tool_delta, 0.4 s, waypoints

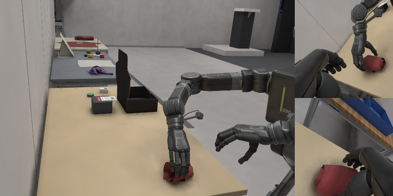R 155 546 881, 1 100 -3, 15 -3 -99, 80, tips 15 0 125, 21 95 126, 4 95 125, -13 97 122, -28 91 109. L 284 407 748, -35 92 19, 81 40 -42, 60, tips 15 -9 124, 21 -85 126, 4 -84 125, -12 -85 121, -27 -86 110. Base. Camera 594, 2 31 95, 100 -5 0

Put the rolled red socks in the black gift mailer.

R500499525500500500488t500506500i500492500m500492500r500492500l500489501 L500500500500500500499t500501500i500500500l500500500 B500500500
